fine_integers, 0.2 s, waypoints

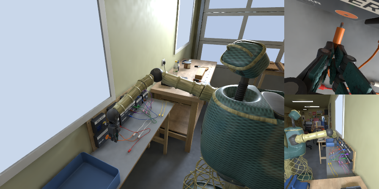R 804 65 76, 7 -1 -100, -18 -98 0, 5. Base. Camera 325 843 942, 27 -84 -48, -96 -29 -2
80428,6484,7627,31231,-2772,1070,511,0,0,0

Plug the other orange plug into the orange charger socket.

80842,6427,7389,31251,-2767,901,0,5,0,1
